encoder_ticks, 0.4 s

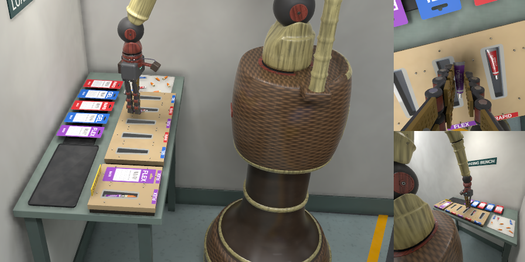R joints -4 19 42 93 -1 25 18, 536 32 77, -1 -1 -100, -23 -97 1, 14. Torso joints 237. Camera 339 1397 871, -1 -84 -54, -100 -1 3
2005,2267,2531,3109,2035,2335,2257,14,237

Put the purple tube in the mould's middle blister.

1977,2286,2536,3097,2050,2323,2119,12,237
